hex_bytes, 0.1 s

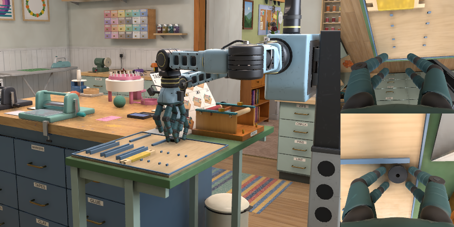R 24 412 1665, 0 100 1, 56 0 83, 45, tips 19 -30 131, 19 31 131, -19 26 131, -19 -26 130. L 0 300 1348, 1 100 0, 60 0 80, 38, tips 19 28 131, 19 -26 131, -19 -27 131, -19 27 131. Base. Camera 435, 0 18 98, 100 0 0

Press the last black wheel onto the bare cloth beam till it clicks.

8028017EA8008008009BE800800800800800800800800800800800800800800800800800800A90800800800800800800800800800800800800800800800
